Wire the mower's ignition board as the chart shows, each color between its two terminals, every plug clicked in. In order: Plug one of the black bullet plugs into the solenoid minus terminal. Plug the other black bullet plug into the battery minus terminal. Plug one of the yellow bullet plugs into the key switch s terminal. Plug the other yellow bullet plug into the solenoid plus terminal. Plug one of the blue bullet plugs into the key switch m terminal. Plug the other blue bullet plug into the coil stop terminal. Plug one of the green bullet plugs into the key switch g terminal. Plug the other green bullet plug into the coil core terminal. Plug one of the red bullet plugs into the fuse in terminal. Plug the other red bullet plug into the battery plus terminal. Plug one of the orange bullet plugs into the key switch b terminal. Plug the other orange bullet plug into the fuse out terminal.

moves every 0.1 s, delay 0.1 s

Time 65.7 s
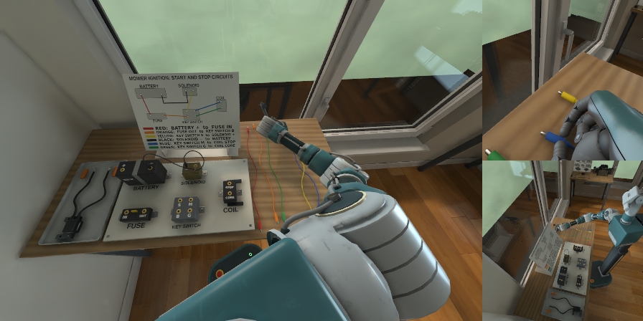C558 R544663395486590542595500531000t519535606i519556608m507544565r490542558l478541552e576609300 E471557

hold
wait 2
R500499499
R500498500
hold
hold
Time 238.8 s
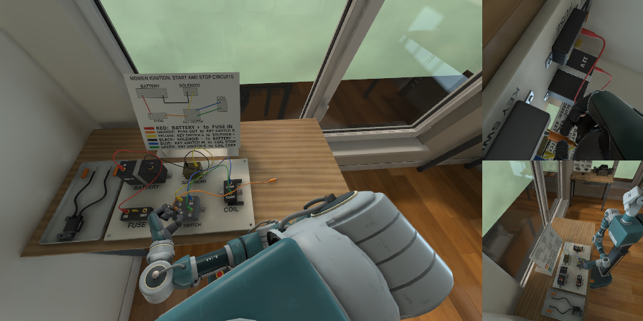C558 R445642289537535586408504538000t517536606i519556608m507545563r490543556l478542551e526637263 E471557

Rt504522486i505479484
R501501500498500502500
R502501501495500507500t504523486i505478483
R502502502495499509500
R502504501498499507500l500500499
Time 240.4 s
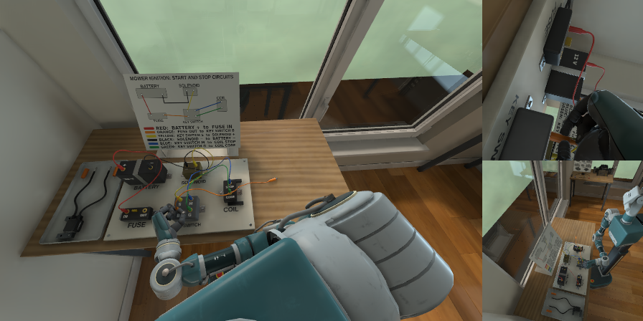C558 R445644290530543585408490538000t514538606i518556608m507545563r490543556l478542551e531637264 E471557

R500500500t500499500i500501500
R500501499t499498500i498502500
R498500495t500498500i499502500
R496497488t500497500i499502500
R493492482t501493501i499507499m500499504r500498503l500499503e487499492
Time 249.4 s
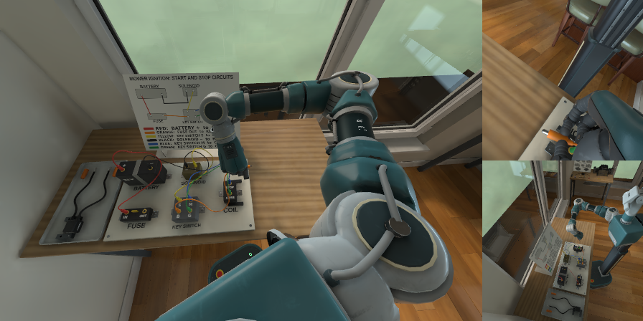C558 R496615313516598516516513402000t518536606i519557608m507545563r490543557l478542551e561561332 E471557

R440473476496522510500
R440478477496525508500
R442483479496527506500
R446490484496529504500e477498504
R451495488497531502500
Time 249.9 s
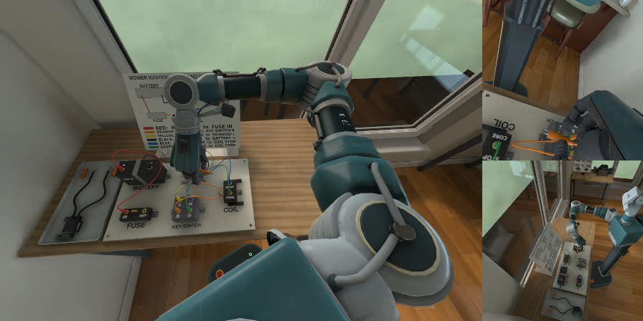C558 R467604302509600504471507404000t518537606i519557608m507545563r490543556l478542551e546558336 E471557

R454499491498532500500
R455503492498532499500
R457507490499530498500
R461510485500529498500
R464513477501525500500e475496499
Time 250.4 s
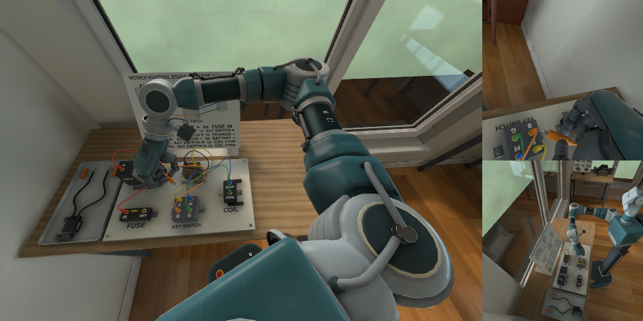C558 R445606297513599496426507433000t518537606i519557608m507545563r490543556l478542551e534557336 E471557

R466516470503521503500e472495498
R468519468508515506500e469496497
R469522472513510509500e466498495
R471520479517505511500
R475520486519502512500
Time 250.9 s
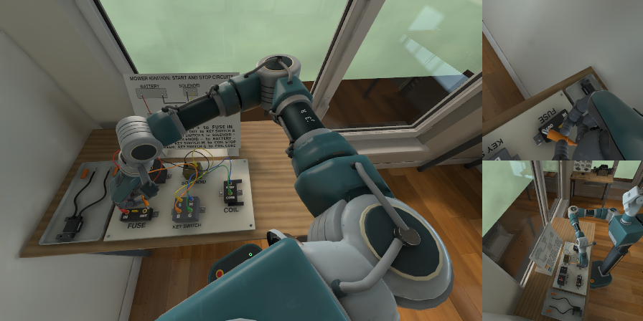C558 R429615285503599510412507454000t518537606i519557608m507545563r490543556l478542551e518555335 E471557

R479519493521500513500
R481519496523498513500
R482519499524498513500t502505498
R483519500524498513500
R485519502524499513500e482523490
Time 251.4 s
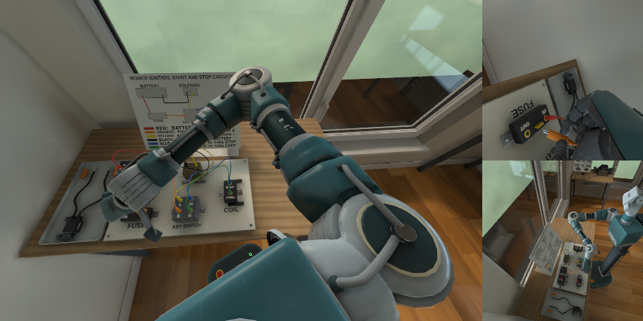C558 R418625285482586547411506455000t519537606i519557608m507545563r490543556l478542551e506563331 E471557

R486519505525500514500e483524489
R488519506524501514500e485529487
R490520507523502514500e488531487
R492518505521501513500e494534487
R495515503519501512500e503542486
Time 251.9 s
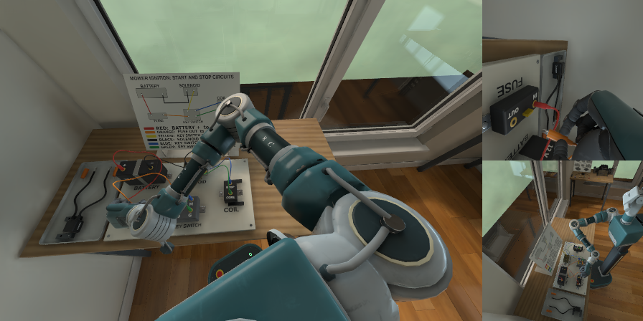C558 R412633290466554577409503458000t519537606i519557608m507545563r490543556l478542551e499577324 E471557

R498510500515500509500e508538488
R499507499510500506500e508526492
R499503499505500504500t501504499i500495497e504513496
R500501499502500502500t500502499i500497498r499500500
R500500499m500500502r500499502l500499501
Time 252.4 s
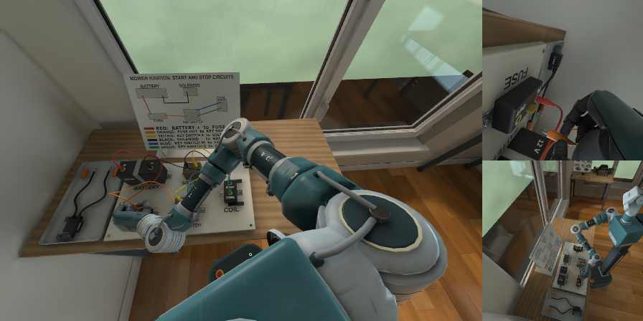C558 R411636291462538584409500459000t519536606i518557608m507545563r490543556l478542551e502589321 E471557

Rt500502499m500500503l500499502
Rr500499502
Rr500499502
hold
R500499497
hold
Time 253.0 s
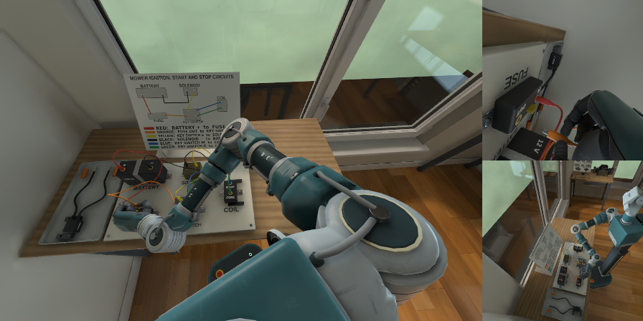C558 R411636291462538584409500459000t518536606i519557608m507545566r490541559l478541553e502589320 E471557

hold
hold
R498511500502500497500t501504499m500499501l501500501e502510495
R496522501504500495500t501505498i501495498m500500499r500501499l501500500e503518491
R497523500504500496500t501506497i501494497m500500498r500501498l500501499e502517491
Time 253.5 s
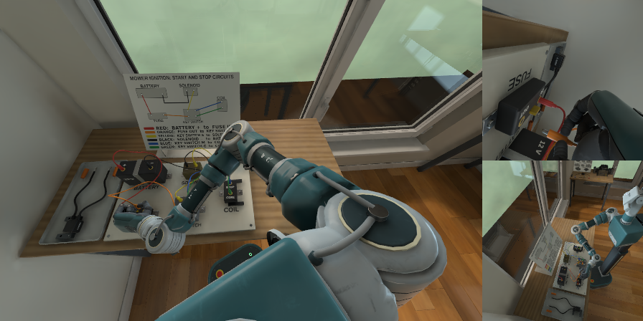C558 R410640291463537585409504459000t518536606i519557608m507544566r490542559l479541554e502593319 E471557

R499516499t501505498i501495497l500501498e502510494
R500511498m500501498r499501498
R500509498l500500499
R500505499
Rt501506498i501494497r500500499
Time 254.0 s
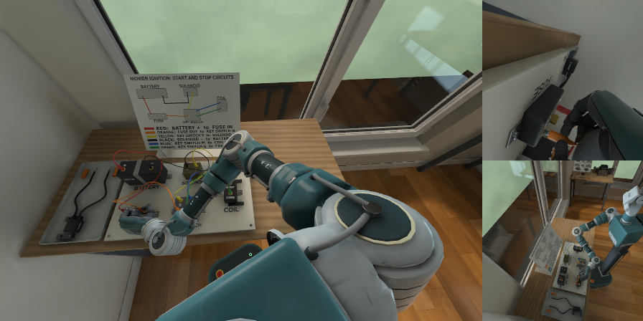C558 R410646291463536586409506459000t518536606i519557608m507545563r489543557l478542551e502597316 E471557

Rt502507497i501493496
Rt502508496i502492495
R500501500500500499500t502511495i502490494
Rt503517490i503484489
Rt504522485i504479484
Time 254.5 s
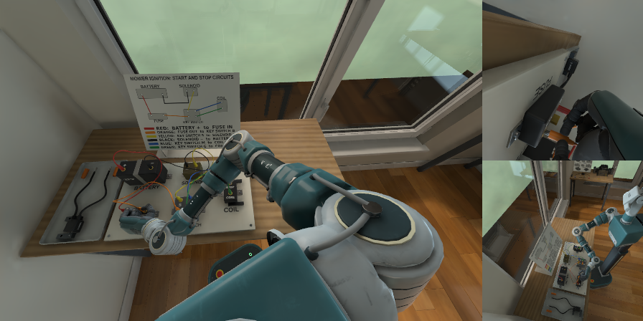C558 R410646291464536586409507459000t518537606i519557607m507545563r490543556l478541551e502597317 E471557

R501501500496500501500t504523485
R501501500491500501500
R501502500492500502500i505479484
R501505499495500503500
R501507498497500504500
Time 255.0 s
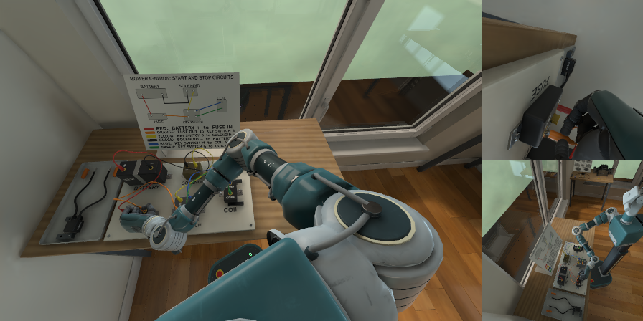C558 R410646291462543582409500459000t517538606i518557608m507545563r490543556l478541551e505597318 E471557

R501508498498500503500
R501509498499499503500
R500509498499499503500
R501509498
hold
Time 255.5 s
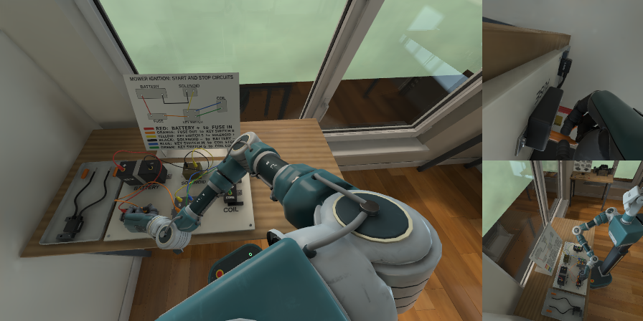C558 R410648291459542581410494458000t516538606i518557608m507545563r490543556l478541551e507600317 E471557

hold
hold
R500502499t505515491i504485490
R500500499499501500500t501504498i501496498
R500499498t500499500i500501500
R501499497t500499500
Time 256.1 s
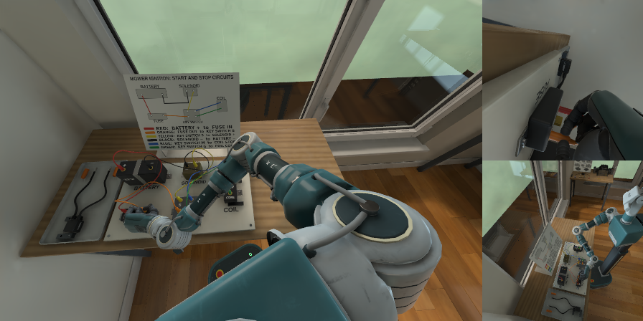C558 R410648291460543581409493458000t516537606i518557608m507545563r490543556l478541551e508600317 E471557

R504498491t500498500i500502500e497499500
R507495485t500498500i500502500
R509488479t500493501i499507500m500499503r500499502l500500501
R510482476t500490500i498511500m500498506r500498504l501499504
R509479478500501499500t501490500m500498507r500499503l500499503
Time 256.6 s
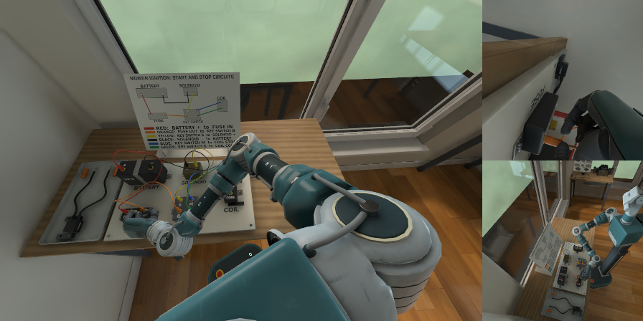C558 R414644284460543581409493458007t516532606i518563608m507545565r490542557l478541552e507600316 E471557

R508479483500502498500m500499507r500499506l501498505
R508476485500503497500l500500503e490496498
R510473484500503497500m500501503r500499505l500500503e488496497
R512471484500503497500r500500502l500500502e488497496
R513472485500504497500r500500502e489498496
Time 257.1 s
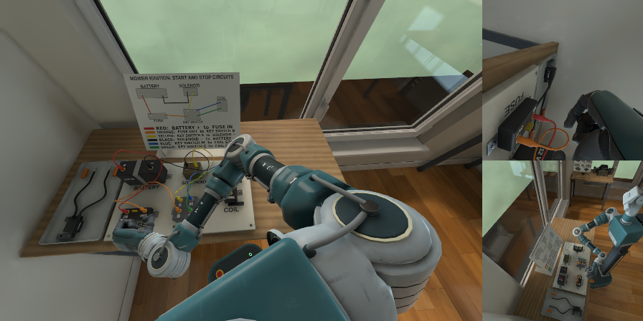C558 R419632276464545582408496462018t517524606i517570608m507544573r490540565l478540558e502599315 E471557

R512475488500503498500m500500501
R510479490500503498500l501500501
R508484493
R506488494500502499500
hold
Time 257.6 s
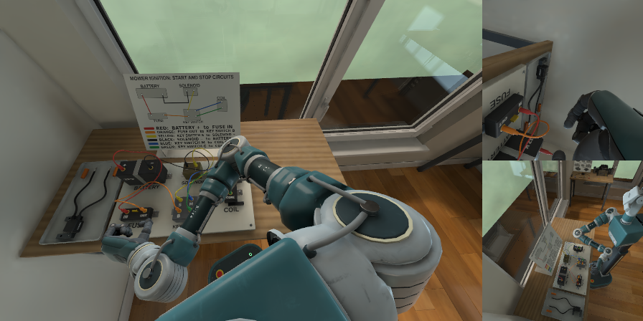C558 R424621271470547583406500466018t517524606i517570608m507544574r490540566l479540559e498599313 E471557

R501498498l500499500
hold
hold
hold
hold
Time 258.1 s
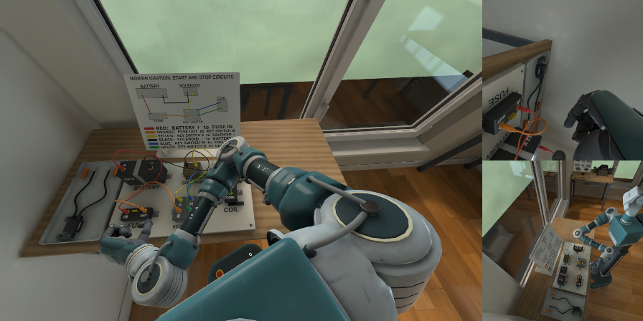C558 R425620271471547583406500467018t517524606i517570608m507544574r490540566l478539559e498599312 E471557

hold
hold
hold
hold
hold
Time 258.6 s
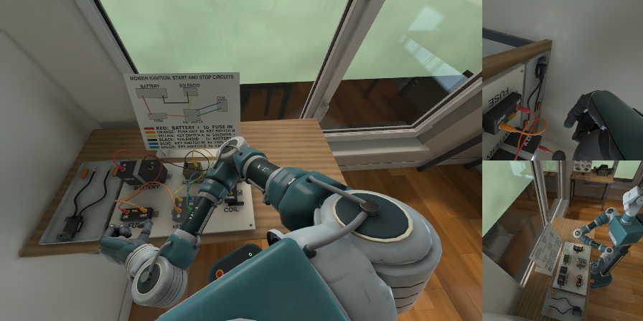C558 R425620271471547583406500467018t517524606i517570608m507544574r490540566l478539559e498599312 E471557

done
